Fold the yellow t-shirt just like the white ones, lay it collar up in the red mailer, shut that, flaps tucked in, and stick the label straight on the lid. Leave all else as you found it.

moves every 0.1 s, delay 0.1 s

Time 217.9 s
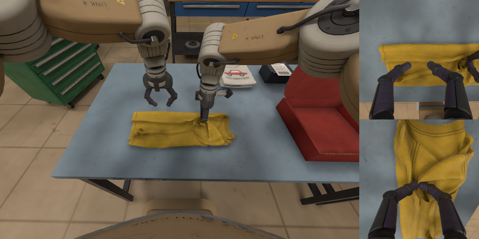C552 R518612336500600494499494400000t500490645i500506645e551520298 L477596341500600510600500499034t500526646i500475647e440512296 E500552

hold
R502499500
R504500501501501500500
R506500501
R506499501502501500500
R507499502502501500500
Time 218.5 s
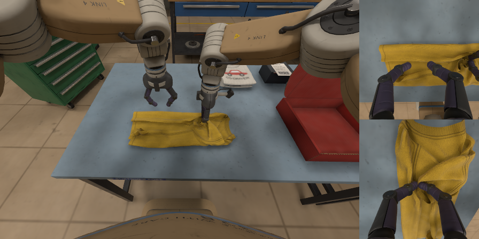C552 R520612337500600495498495400000t500490645i500506645e553520299 L477596341500600510600500499034t500526646i500475647e440512296 E500552

R507499503502501500500
R507499503502501500500
R506499502502501500500
R505499502502501500500
R504499502502501500500
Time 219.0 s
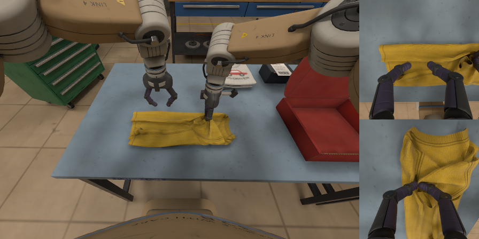C552 R524613340500600499496499400000t500490645i500506645e556520299 L477596341500600510600500499034t500526646i500475647e440512296 E500552

hold
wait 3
Rt500507497i500491496
Rt500501499i500499499
Rt500496501i500507502
Rt500494501i500509502
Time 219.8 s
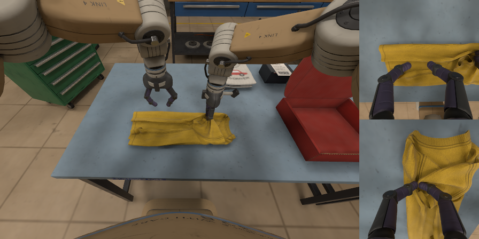C552 R524613340500600500495500400001t500489645i500507645e557520299 L477596341500600510600500499034t500526646i500475647e440512296 E500552

Rt500494501i500509502
Rt500497500i500505501
hold
Rt500498500i500503500
Rt500497500i500503500
hold
